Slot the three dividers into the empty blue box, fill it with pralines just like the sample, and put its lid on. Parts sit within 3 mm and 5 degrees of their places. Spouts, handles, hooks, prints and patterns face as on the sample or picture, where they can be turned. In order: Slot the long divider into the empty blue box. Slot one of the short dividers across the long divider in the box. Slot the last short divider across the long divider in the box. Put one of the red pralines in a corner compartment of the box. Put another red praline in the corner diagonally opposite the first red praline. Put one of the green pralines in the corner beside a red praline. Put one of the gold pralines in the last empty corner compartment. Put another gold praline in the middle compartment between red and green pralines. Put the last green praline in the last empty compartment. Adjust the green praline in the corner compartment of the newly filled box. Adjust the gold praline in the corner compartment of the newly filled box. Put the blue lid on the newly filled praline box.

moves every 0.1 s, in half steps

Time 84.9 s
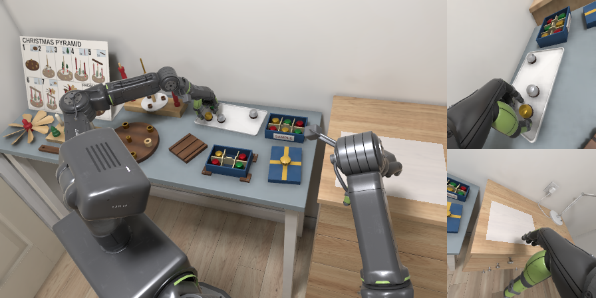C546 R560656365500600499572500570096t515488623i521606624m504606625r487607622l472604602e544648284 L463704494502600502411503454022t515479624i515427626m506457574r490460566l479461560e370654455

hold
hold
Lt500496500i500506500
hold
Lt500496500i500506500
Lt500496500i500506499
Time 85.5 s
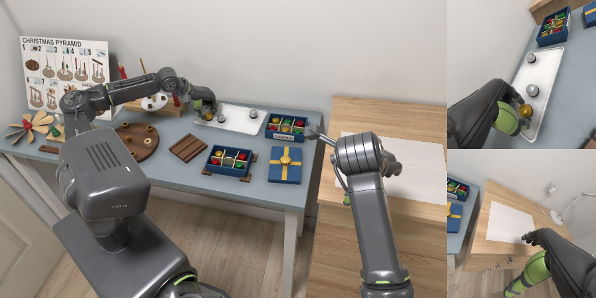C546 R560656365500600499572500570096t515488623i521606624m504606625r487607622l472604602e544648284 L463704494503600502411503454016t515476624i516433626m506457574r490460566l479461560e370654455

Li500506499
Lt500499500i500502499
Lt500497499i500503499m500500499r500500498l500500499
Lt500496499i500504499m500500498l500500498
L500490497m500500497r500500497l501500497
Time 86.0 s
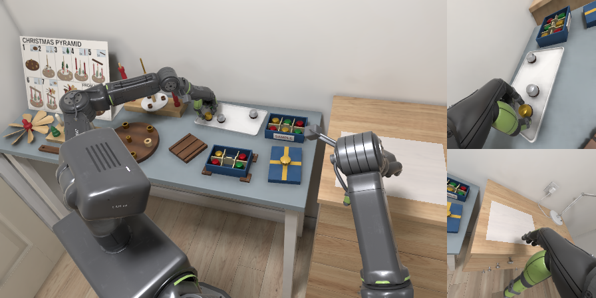C546 R560656365500600499572500570096t515488623i521606624m504606625r487607622l472604602e544648284 L463704494503600502411503454015t515475624i515434625m506457573r490460565l478461559e370654455

L500474497r500499498
L500452497
L500436494500502500500m500499498r500499499
L507442473500510500500
L517464439500522500500e499484496
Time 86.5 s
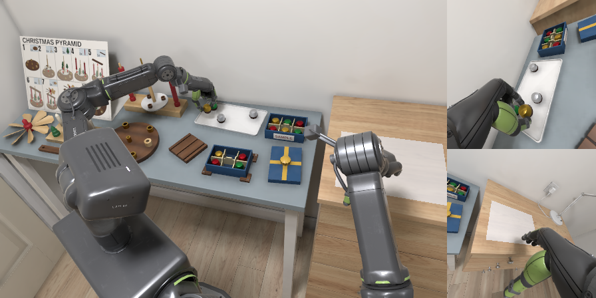C546 R560656365500600499572500570096t515488623i521606624m504606625r487607622l472604602e544648284 L464691490503600502409503459015t515475624i515435625m506456569r490459562l479461556e370652454

L524484412500530500500e500488497
L526494400500534500500e501494499
L526498398500536500500e507498501
L528498396499536499500e511496503
L528498396499538499500e518494504
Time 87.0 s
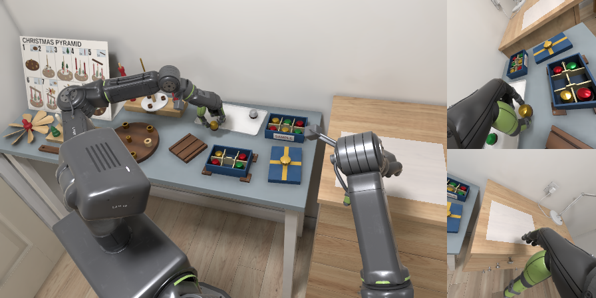C546 R560656365500600499572500570096t515488623i521606624m504606625r487607622l472604602e544648284 L472690463503600501401504491015t515475624i515435625m506456569r490459562l479461556e371649454

L528498399500536500500e524490504
L528498399499536501500e531488505
L526498398497536500500e534488505
L525502402499534499500
L522508413499530499500
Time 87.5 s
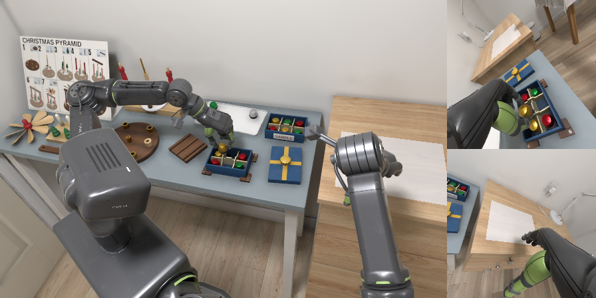C546 R560656365500600499572500570096t515488623i521606624m504606625r487607622l472604602e544648284 L479691436503600500403503524015t515475624i515435625m506456569r490459562l479461556e379646455

L516516437499522499500
L506526467500512500500
L500524492
L497512500499500499500
hold
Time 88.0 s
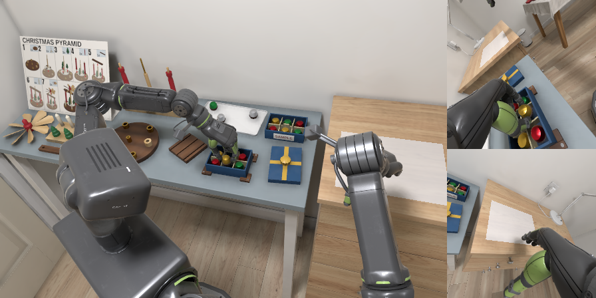C546 R560656365500600499572500570096t515488623i521606624m504606625r487607622l472604602e544648284 L481696430504600500405504531015t515475624i515435625m506456569r490459562l479461556e384648456

hold
hold
L499506499
L499514499
L499516499
L499512499t500497500i500502500
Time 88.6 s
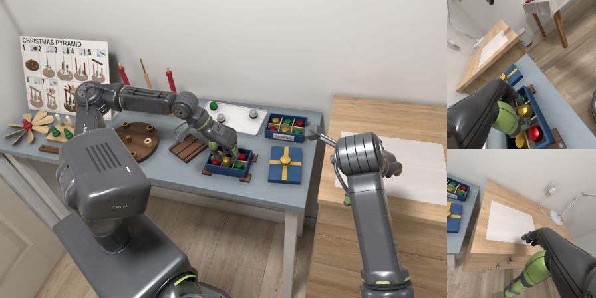C546 R560656365500600499572500570096t515488623i521606624m504606625r487607622l472604602e544648284 L481699430504600500405504531015t515475624i515435625m506456569r490459562l479461556e384649456

L499506499t500499500i500501500
Lt500501500i500499500
Lt500503500i500497500
Lt500504500i500497500
Lt500503500
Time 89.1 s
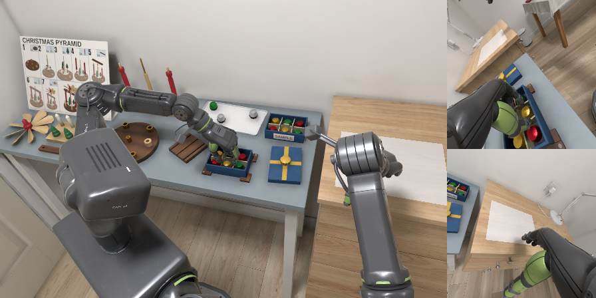C546 R560656365500600499572500570096t515488623i521606624m504606625r487607622l472604602e544648284 L481700430504600500405504531019t515477624i515432625m506456569r490459562l479461556e384649457

Lt500501500i500497500m500500502r500500502l500500501
Lm500501503l500500502
L500496500i500498500m500501504
L500482500m500500502r500500502l500500502e501486496
L497468503500498500500t500501500i499498500m500500502
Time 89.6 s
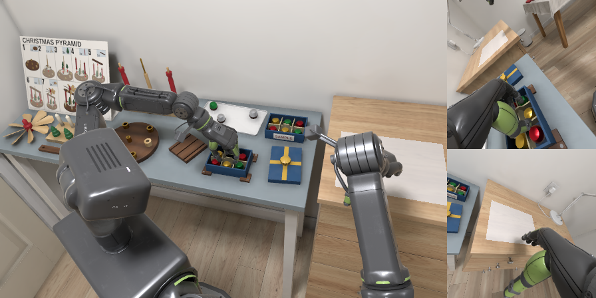C546 R560656365500600499572500570096t515488623i521606624m504606625r487607622l472604602e544649284 L482697430504600500405504531021t515479624i515429626m506457573r490459565l479461559e384648456

L493462519500490500500
L491464538500482500500i500499500
L488478558500472500500
L486492570500466500500
L484498574501464501500
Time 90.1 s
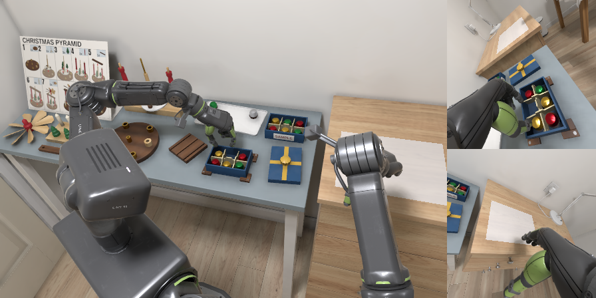C546 R560656365500600499572500570096t515488623i521606624m504606625r487607622l472604602e544649284 L479692444504600500400504508022t515479624i515427626m506457574r490459566l479461559e379647455

L486498575501464501500
L486498575500464500500e484496496
L486500572500464500500
L484498574503464500500
L486498575503464500500
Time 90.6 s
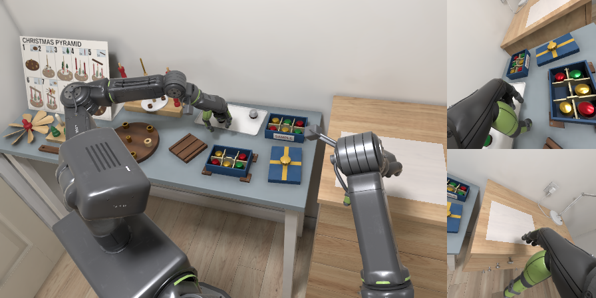C546 R560656365500600499572500570096t515488623i521606624m504606625r487607622l472604602e544648283 L475692465503600501403503475022t515479624i515427626m506457574r490459566l479461559e375647454

L486496575500464500500
L486498572500462500500
L486500572503464500500e504492499
L486498575503464500500
L486496575501464501500
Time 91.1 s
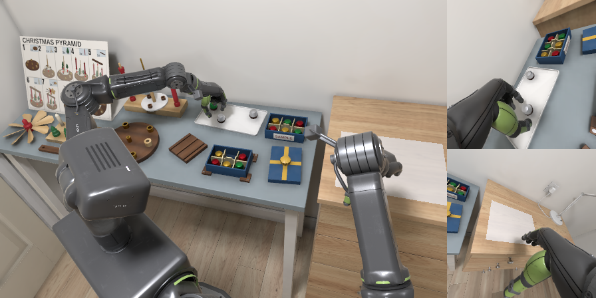C546 R560656365500600499572500570096t515488623i521606624m504606625r487607622l472604602e544648283 L472692486503600502418503443022t515479624i515427626m506457574r490459566l479461559e375646454

L484498574500464500500
L486498572501464499500
L486500572503464500500
L486502570501466501500e528490502
L488508561501470501500
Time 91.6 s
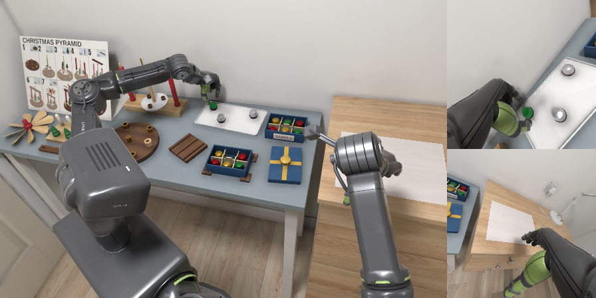C546 R560656365500600499572500570096t515488623i521606624m504606625r487607622l472604602e544648283 L468692504502600503438503421022t515479624i515427626m506457574r490459566l479461559e381645455

L494516538501480499500
L497526514501492499500
L496518501
hold
hold
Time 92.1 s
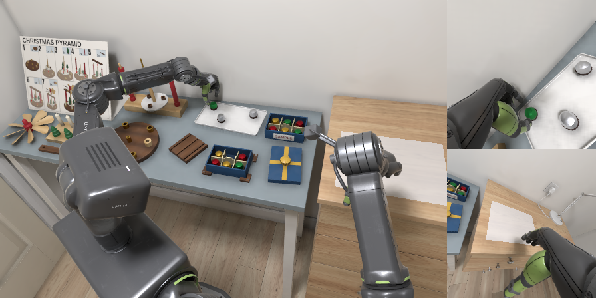C546 R560656365500600499572500570096t515488623i521606624m504606625r487607622l472604602e544648283 L467697509502600503446504416022t515479624i515427626m506457574r490459566l479461559e383647456

hold
L500506500
L499516499
L499522499
L499520499
L499518499
